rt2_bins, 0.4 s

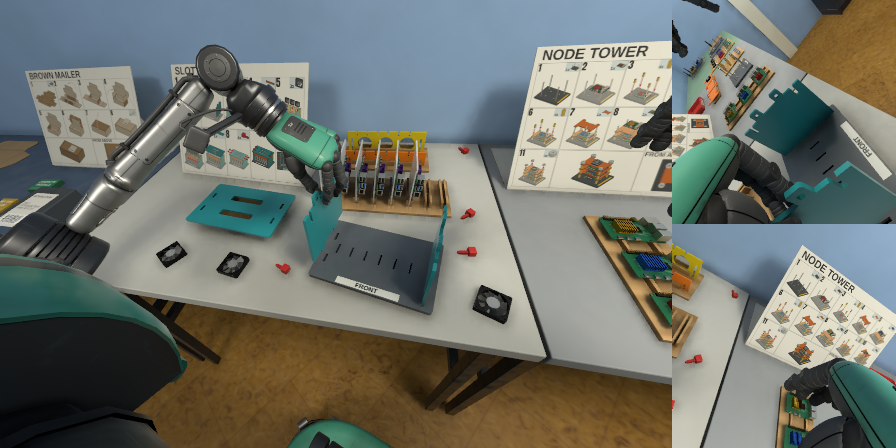R 479 -130 1071, 0 0 -100, 100 0 0, 96, tips 15 -12 123, 21 106 124, 4 106 125, -13 107 122, -28 104 102. L 440 239 955, 15 -4 -99, -8 100 -6, 1, tips 15 -38 124, 23 -53 126, 6 -53 125, -10 -42 56, -22 -42 51. Base. Head 28 37. Camera 158 41 1238, 58 37 -72, 46 -88 -9

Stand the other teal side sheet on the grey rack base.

0 128 128 128 128 128 128 0 128 128 128 128 128 128 128 128 128 128 128 128 128 128 128 128 128 122 128 128 128 255 128 128 128 128 128 128 128 128 128 128 128 128 128 128 128 128 128 128 128 128
